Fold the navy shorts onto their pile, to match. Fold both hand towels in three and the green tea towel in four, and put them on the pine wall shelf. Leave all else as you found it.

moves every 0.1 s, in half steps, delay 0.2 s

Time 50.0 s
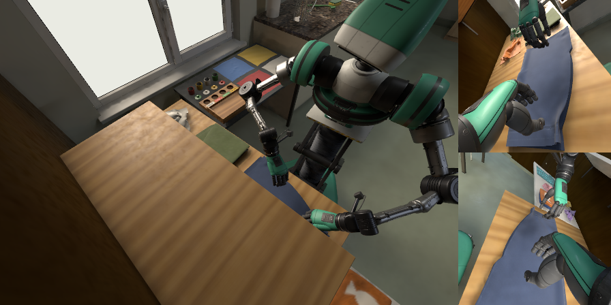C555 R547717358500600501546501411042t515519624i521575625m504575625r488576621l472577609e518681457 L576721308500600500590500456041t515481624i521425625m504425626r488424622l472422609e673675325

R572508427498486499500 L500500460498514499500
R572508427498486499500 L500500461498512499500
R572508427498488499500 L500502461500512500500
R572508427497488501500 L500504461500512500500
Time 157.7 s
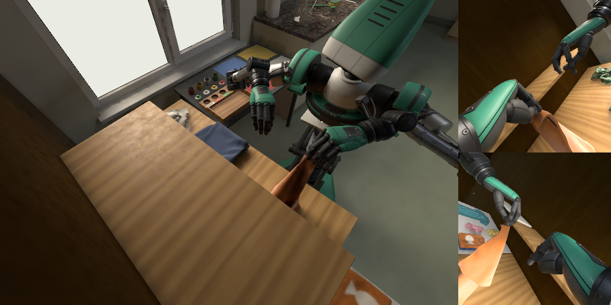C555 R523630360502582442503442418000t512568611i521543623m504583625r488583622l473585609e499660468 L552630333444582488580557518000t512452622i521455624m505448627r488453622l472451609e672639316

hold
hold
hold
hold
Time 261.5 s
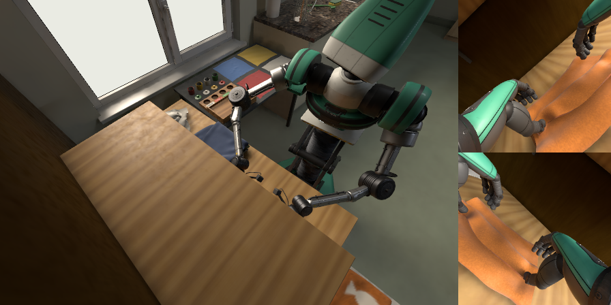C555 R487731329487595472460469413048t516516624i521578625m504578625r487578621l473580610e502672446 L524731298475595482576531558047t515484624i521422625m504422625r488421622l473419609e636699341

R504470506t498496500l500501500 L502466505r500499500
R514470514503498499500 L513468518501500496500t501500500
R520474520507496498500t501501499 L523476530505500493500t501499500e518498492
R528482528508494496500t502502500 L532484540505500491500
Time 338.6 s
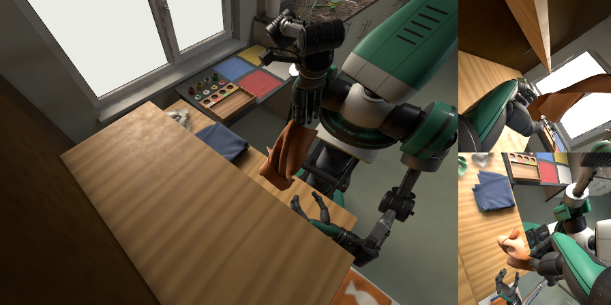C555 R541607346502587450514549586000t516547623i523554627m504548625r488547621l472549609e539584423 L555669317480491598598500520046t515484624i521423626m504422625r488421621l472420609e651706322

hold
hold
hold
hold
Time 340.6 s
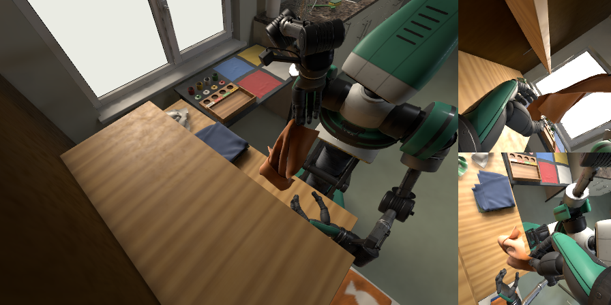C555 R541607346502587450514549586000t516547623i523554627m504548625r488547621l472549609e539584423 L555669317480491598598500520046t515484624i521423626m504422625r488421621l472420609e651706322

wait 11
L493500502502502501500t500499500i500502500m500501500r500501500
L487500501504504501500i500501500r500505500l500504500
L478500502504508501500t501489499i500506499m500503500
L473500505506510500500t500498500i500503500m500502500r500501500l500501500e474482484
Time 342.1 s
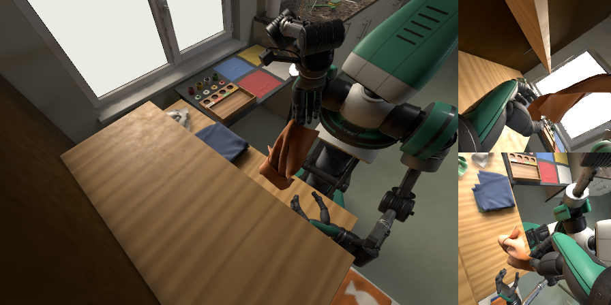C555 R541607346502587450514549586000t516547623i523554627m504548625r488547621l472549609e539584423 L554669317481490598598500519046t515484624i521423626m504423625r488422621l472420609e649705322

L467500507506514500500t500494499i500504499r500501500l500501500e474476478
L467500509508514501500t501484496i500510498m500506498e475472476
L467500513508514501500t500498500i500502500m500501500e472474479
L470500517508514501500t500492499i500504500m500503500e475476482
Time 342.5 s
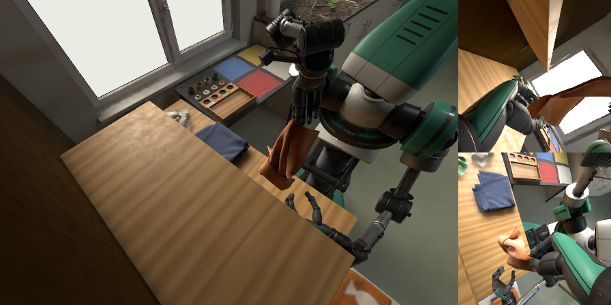C555 R541607346502587450514549586000t516547623i523554627m504548625r488547621l472549609e539584423 L549669318489486598599500511036t515478624i521428625m504425625r488425621l472423609e644701318

L473500520508516501500t499511502i500494501m500499501e473478486
L476498523508516501500e470482495
L481498529509514499500e470488506
L484498532509514499500e472494511
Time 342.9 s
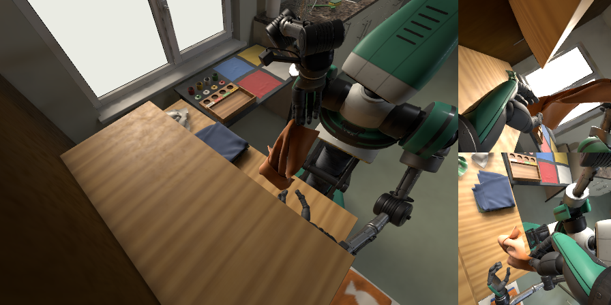C555 R541608346502587450514549586000t516547623i523554627m504548625r488547621l472549609e539585423 L543669321500480598600500500029t515473623i521430625m504428625r488426621l472424609e638696315

L493498531507512498500
L498498527504508500500
L505494526
L511496528e519512501
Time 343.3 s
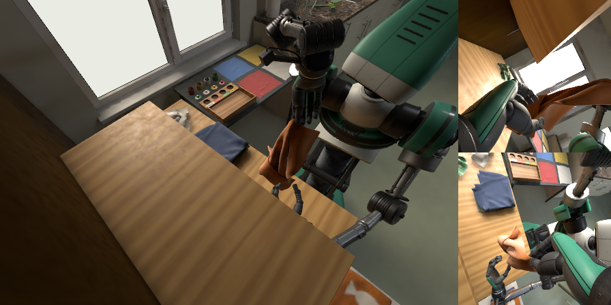C555 R541608346502587450514549586000t516547623i523554627m504548625r488547621l472549609e539585423 L541669327509474596600500491037t515479624i521427625m504427625r488426621l472424609e634696317

L517496528e527510495
L518496526e528508493
L516496521
L512498513
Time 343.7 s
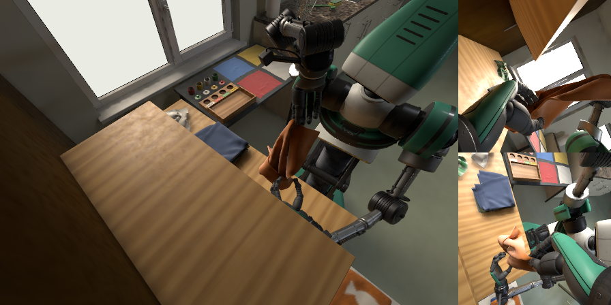C555 R541607346502587450514549586000t516547623i523554627m504548625r488547621l472549609e539584423 L544668333509474596600500490037t515480624i521427625m504427625r488426621l472424609e639698317

L506498507
hold
hold
hold
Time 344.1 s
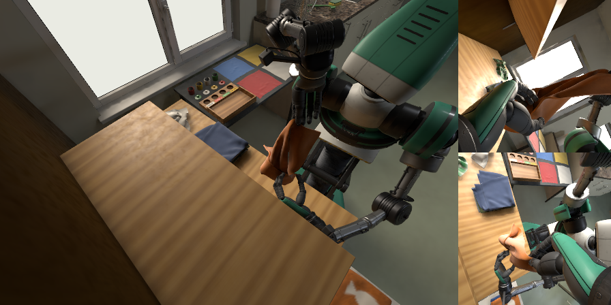C555 R541608346502587450514549586000t516547623i523554627m504548625r488547621l472549609e539584423 L545668335509474596600500490037t515480624i521427625m504427625r488426621l472424609e641699318

hold
hold
hold
hold
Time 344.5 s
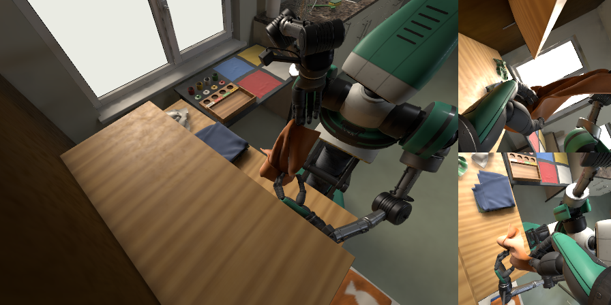C555 R541607346502587450514549586000t516547623i523554627m504548625r488547621l472549609e539584423 L545668335509474596600500490037t515480624i521427625m504427625r488426621l472424609e641699318

hold
hold
hold
hold
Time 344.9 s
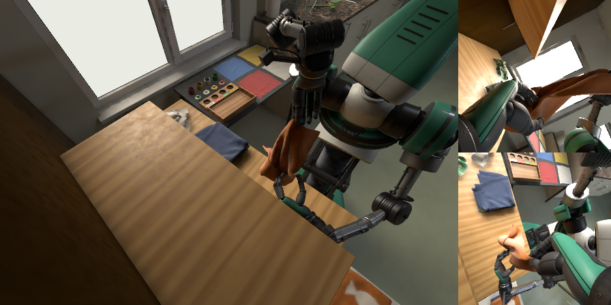C555 R541607346502587450514549586000t516547623i523554627m504548625r488547621l472549609e539584423 L545668335509474596600500490037t515480624i521427625m504427625r488426621l472424609e641699318

hold
hold
hold
hold
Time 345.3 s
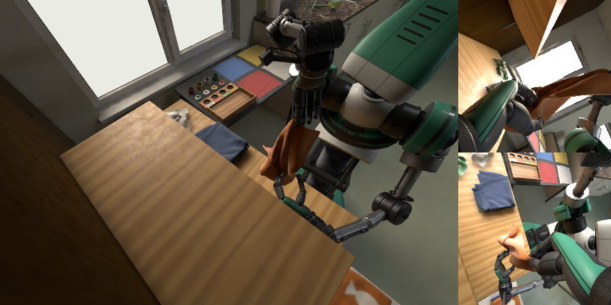C555 R541607346502587450514549586000t516547623i523554627m504548625r488547621l472549609e539584423 L545668335509474596600500490037t515480624i521427625m504427625r488426621l472424609e641699318

hold
hold
hold
hold
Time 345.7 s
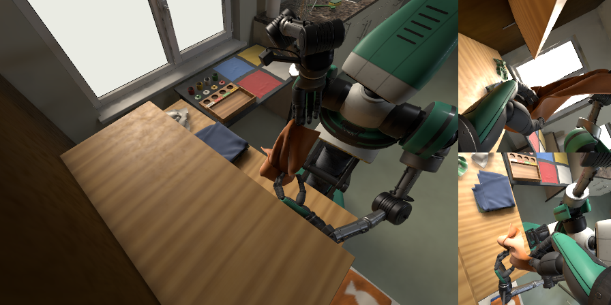C555 R541607346502587450514549586000t516547623i523554627m504548625r488547621l472549609e539584423 L545668335509474596600500490037t515480624i521427625m504427625r488426621l472424609e641699318

hold
hold
hold
hold
hold
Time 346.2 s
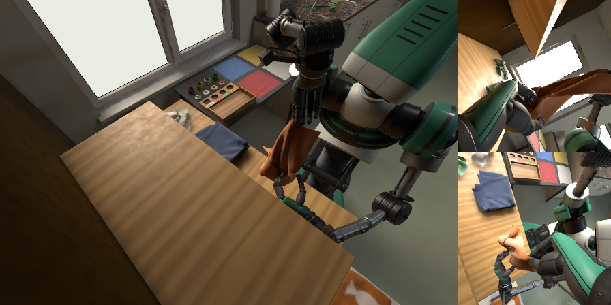C555 R541607346502587450514549586000t516547623i523554627m504548625r488547621l472549609e539584423 L545668335509474596600500490037t515480624i521427625m504427625r488426621l472424609e641699318

hold
hold
hold
hold
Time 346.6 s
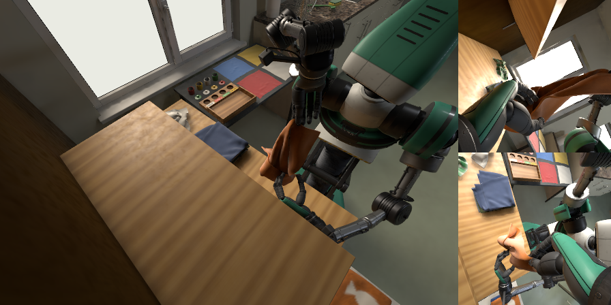C555 R541607346502587450514549586000t516547623i523554627m504548625r488547621l472549609e539584423 L545668335509474596600500490037t515480624i521427625m504427625r488426621l472424609e641699318

hold
hold
hold
hold
hold
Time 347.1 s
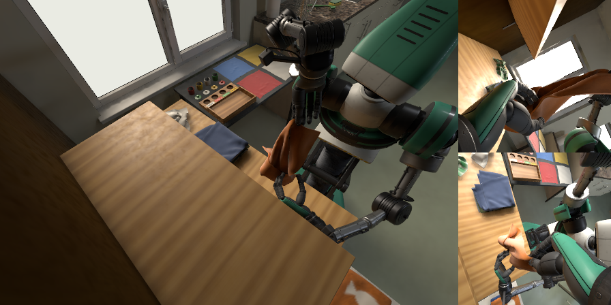C555 R541607346502587450514549586000t516547623i523554627m504548625r488547621l472549609e539584423 L545668335509474596600500490037t515480624i521427625m504427625r488426621l472424609e641699318

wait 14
L504500501
L508500501
L512500502
L515500506
L515500510
L514498514
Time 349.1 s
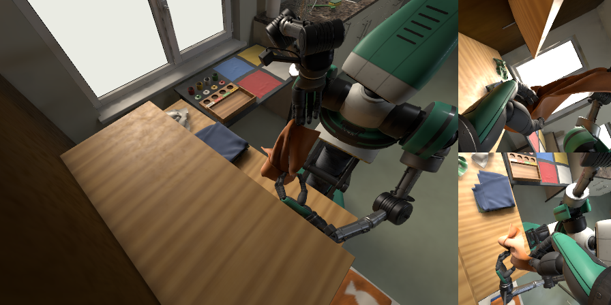C555 R541607346502587450514549586000t516547623i523554627m504548625r488547621l472549609e539584423 L547668335509474596600500490037t515480624i521427625m504427625r488426621l472424609e643700318

L511496515
L507496515
L505498515
L503498510
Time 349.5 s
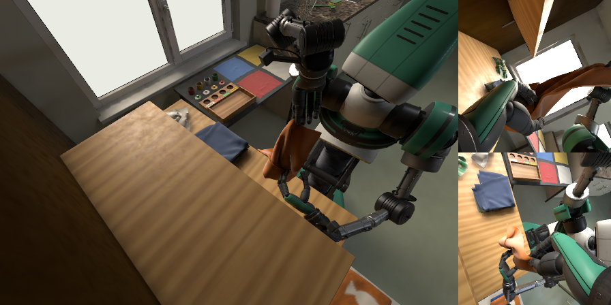C555 R541607346502587450514549586000t516547623i523554627m504548625r488547621l472549609e539584423 L549667338509474596600500490037t515480624i521427625m504427625r488426621l472424609e646702319

L502498505
hold
hold
L500500500
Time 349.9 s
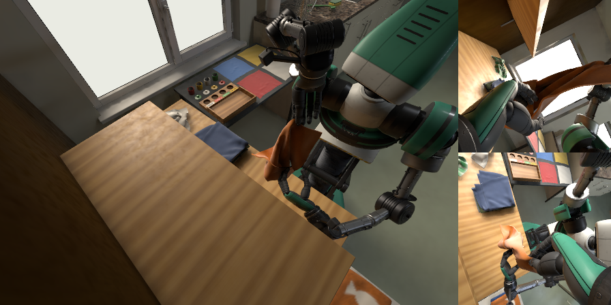C555 R541607346502587450514549586000t516547623i523554627m504548625r488547621l472549609e539584423 L550667340509474596600500490037t515480624i521427625m504427625r488426621l472424609e646702319

hold
hold
hold
hold
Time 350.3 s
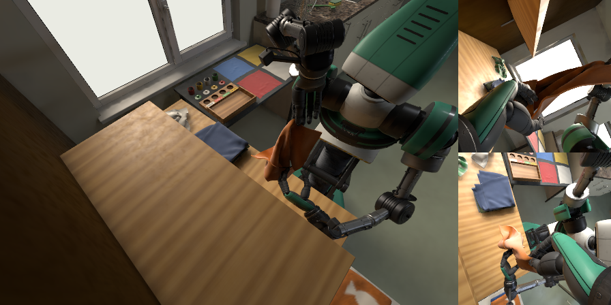C555 R541607346502587450514549586000t516547623i523554627m504548625r488547621l472549609e539584423 L550667340509474596600500490037t515480624i521427625m504427625r488426621l472424609e646702319

hold
hold
hold
hold
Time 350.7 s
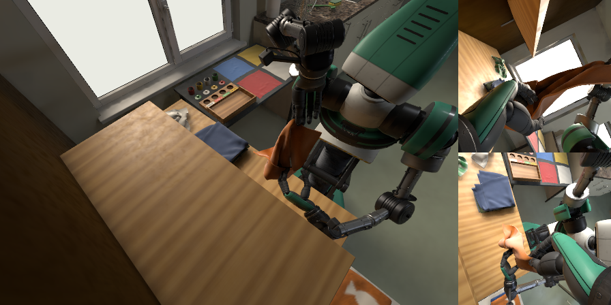C555 R541607346502587450514549586000t516547623i523554627m504548625r488547621l472549609e539584423 L550667340509474596600500490037t515480624i521427625m504427625r488426621l472424609e646702319

Lt500499500i500501500m500501500r500501500l500501500
Lt500496500i500504500m500505500r500504500l500505500
hold
Lt500496500i500504500m500505500r500504500l501505500
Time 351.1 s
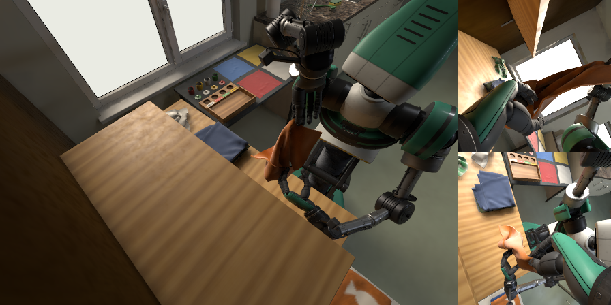C555 R541607346502587450514549586000t516547623i523554627m504548625r488547621l472549609e539584423 L550667340509474596600500490035t515479624i521428625m504429625r488427621l472425609e646702319

Lt500497500i500504500m500505500r500504500l501505500
Lt500497500i500504500m500505500r500504500l500505500
Lt500497500i500504500m500505500r500504500l500505500
Lt500497500i500504500m500505500r500504500l500505500
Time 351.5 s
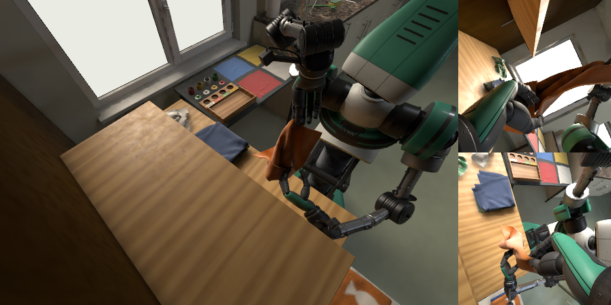C555 R541607346502587450514549586000t516547623i523554627m504548625r488547621l472549609e539584423 L550667340509474596600500490025t515474624i521434625m504435625r488432621l473432609e646702319

Lt500497500i500504500m500505500r500504500l500506500
Lt500497500i500504500m500505500r500504500l500506500
Lt500496500i500504500m500505500r500504500l500506500
Li500504500m500505500r500504500l500506500
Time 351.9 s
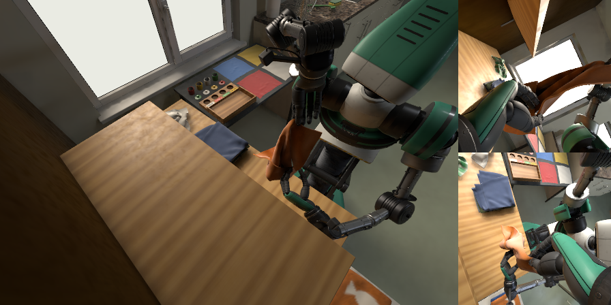C555 R541607346502587450514549586000t516547623i523554627m504548625r488547621l472549609e539584423 L550667340509474596600500490016t515471624i521438625m504441625r488437621l472439609e646702319

Lt500496500i500504500m500505500r500504500l500506500
Lt500496500i500505500m500505500r500504500l500506500
Lt500496500i500505500m500505500r500504500l500506500
Lt500496500i500505500m500505500r500504500l500505500
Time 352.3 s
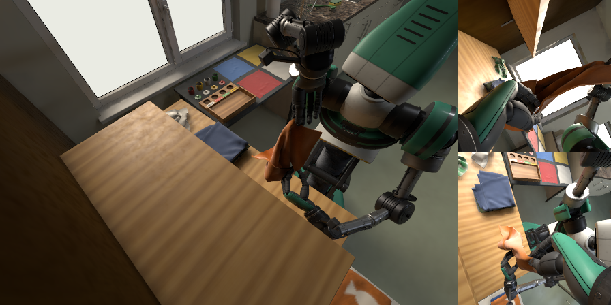C555 R541607346502587450514549586000t516547623i523554627m504548625r488547621l472549609e539584423 L550667340509474596600500490006t515467624i521443625m504447625r488442621l472446610e646702319

Lt499496500i500505500m500505500r500504500
Lt499495500i500505499r500504500
Lt500494500i500506499r500504500
Lt500492500r500504500
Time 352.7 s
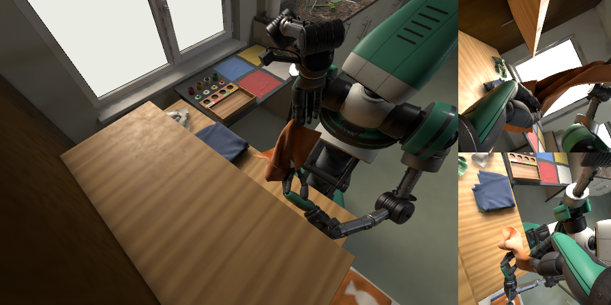C555 R541607346502587450514549586000t516547623i523554627m504548625r488547621l472549609e539584423 L550667340509474596600500490000t515465625i521449626m504451627r488447621l472451610e646702319

Lt501484495i499509497m500506497r500505500
Lt503466484i498519492m501510494
Lt506454471i496528486m502514491
Lt506454471
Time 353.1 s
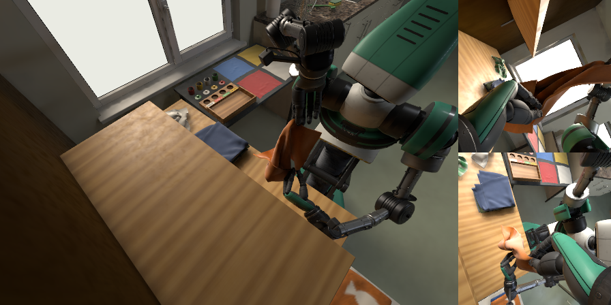C555 R541607346502587450514549586000t516547623i523554627m504548625r488547621l472549609e539584423 L550667340509474596600500490000t516462625i521449626m503453626r488452622l472451610e646702319

Lt509457473i497527486
hold
Lt508463476
hold
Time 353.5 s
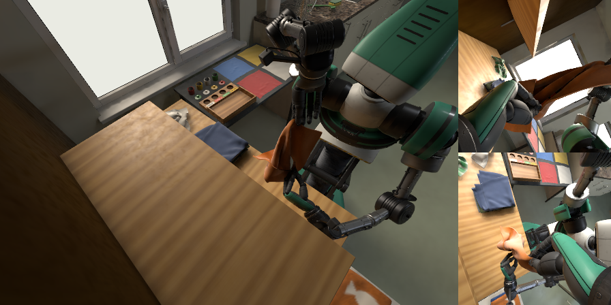C555 R541607346502587450514549586000t516547623i523554627m504548625r488547621l472549609e539584423 L550667340509474596600500490000t513451621i521455624m503453625r488453621l472451610e646702319

hold
hold
hold
hold
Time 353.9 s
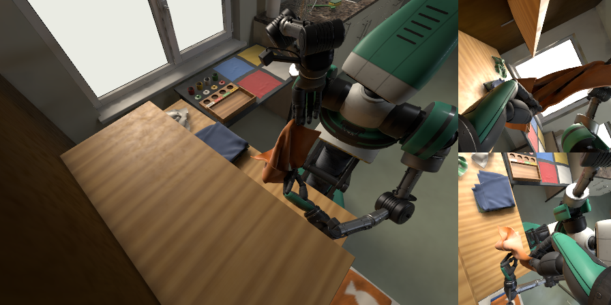C555 R541607346502587450514549586000t516547623i523554627m504548625r488547621l472549609e539584423 L550667340509474596600500490000t513451621i521455624m503453625r488453621l472451610e646702319

hold
hold
hold
hold
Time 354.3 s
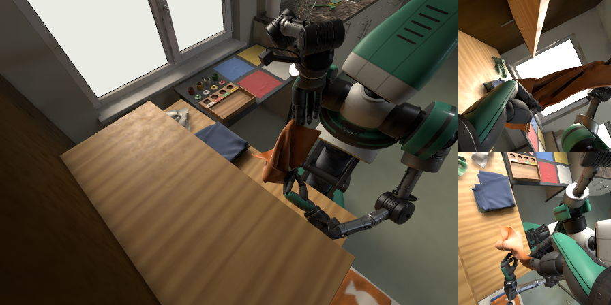C555 R541607346502587450514549586000t516547623i523554627m504548625r488547621l472549609e539584423 L550667340509474596600500490000t513451621i521455624m503453625r488453621l472451610e646702319

hold
hold
hold
hold
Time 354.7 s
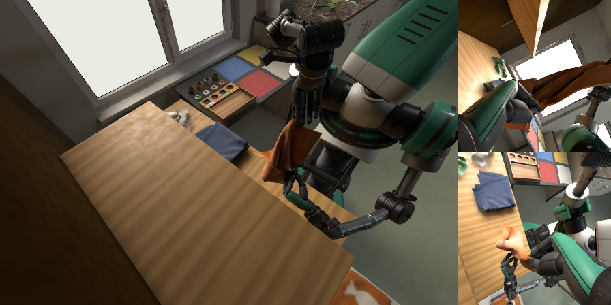C555 R541607346502587450514549586000t516547623i523554627m504548625r488547621l472549609e539584423 L550667340509474596600500490000t513451621i521455624m503453625r488453621l472451610e646702319

hold
hold
hold
hold
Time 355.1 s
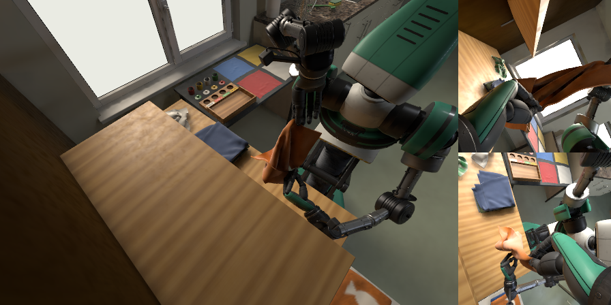C555 R541607346502587450514549586000t516547623i523554627m504548625r488547621l472549609e539584423 L550667340509474596600500490000t513451621i521455624m503453625r488453621l472451610e646702319

hold
hold
hold
hold
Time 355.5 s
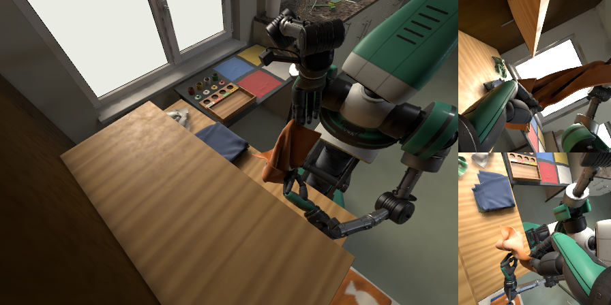C555 R541607346502587450514549586000t516547623i523554627m504548625r488547621l472549609e539584423 L550667340509474596600500490000t513450621i521455624m503453625r488453621l472451610e646702319

hold
hold
hold
hold
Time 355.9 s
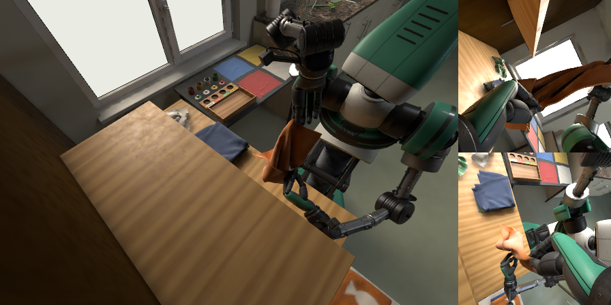C555 R541607346502587450514549586000t516547623i523554627m504548625r488547621l472549609e539584423 L550667340509474596600500490000t513450621i521455624m503453625r488453621l472451610e646702319

hold
hold
hold
hold
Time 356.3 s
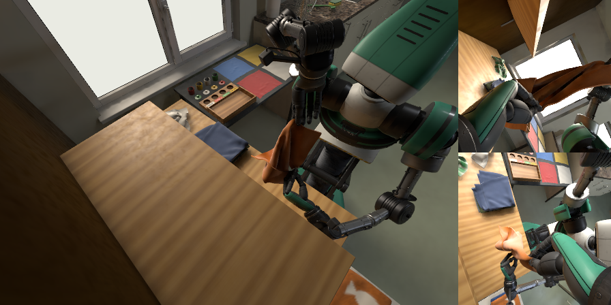C555 R541607346502587450514549586000t516547623i523554627m504548625r488547621l472549609e539584423 L550667340509474596600500490000t513450621i521455624m503453625r488453621l472451610e646702319

hold
hold
hold
hold
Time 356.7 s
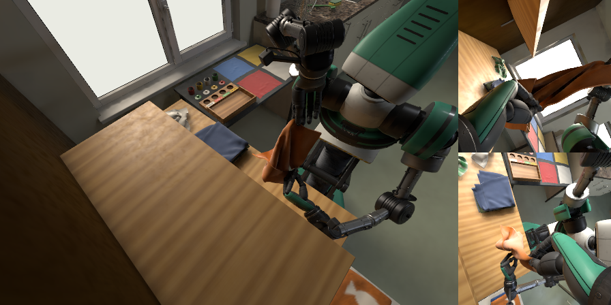C555 R541607346502587450514549586000t516547623i523554627m504548625r488547621l472549609e539584423 L550667340509474596600500490000t513450621i521455624m503453625r488453621l472451610e646702319

hold
hold
hold
hold
hold
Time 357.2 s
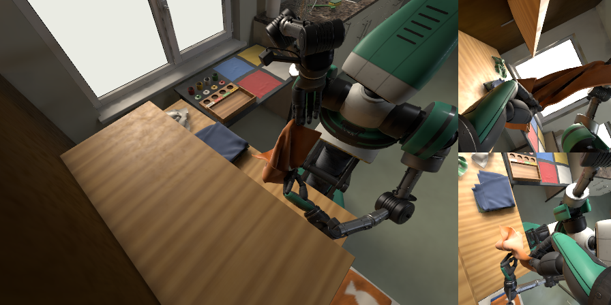C555 R541607346502587450514549586000t516547623i523554627m504548625r488547621l472549609e539584423 L550667340509474596600500490000t513450621i521455624m503453625r488453621l472451610e646702319

hold
hold
hold
hold
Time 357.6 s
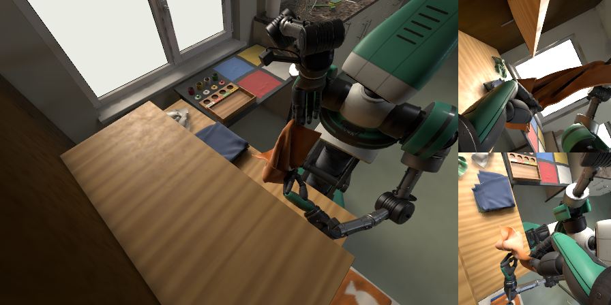C555 R541607346502587450514549586000t516547623i523554627m504548625r488547621l472549609e539584423 L550667340509474596600500490000t513450621i521455624m503453625r488453621l472451610e646702319

hold
hold
hold
hold
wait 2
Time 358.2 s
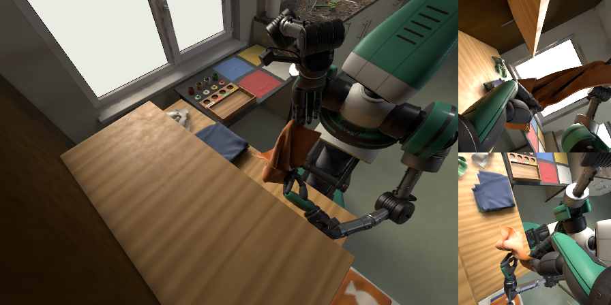C555 R541607346502587450514549586000t516547623i523554627m504548625r488547621l472549609e539584423 L550667340509474596600500490000t513450621i521455624m503453625r488453621l472451610e646702319

hold
hold
hold
hold
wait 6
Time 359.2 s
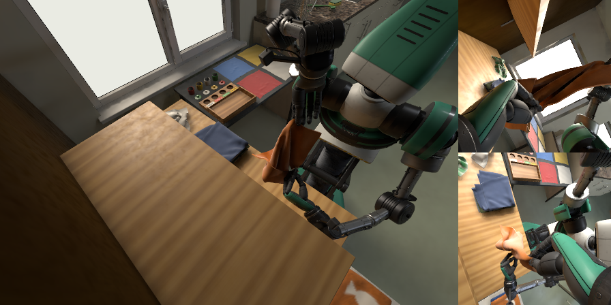C555 R541607346502587450514549586000t516547623i523554627m504548625r488547621l472549609e539584423 L550667340509474596600500490000t513450621i521455624m503453625r488453621l472451610e646702319

hold
hold
hold
hold
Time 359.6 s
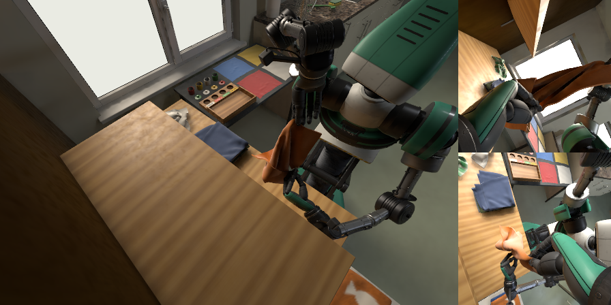C555 R541607346502587450514549586000t516547623i523554627m504548625r488547621l472549609e539584423 L550667340509474596600500490000t513450621i521455624m503453625r488453621l472451610e646702319

hold
hold
hold
hold
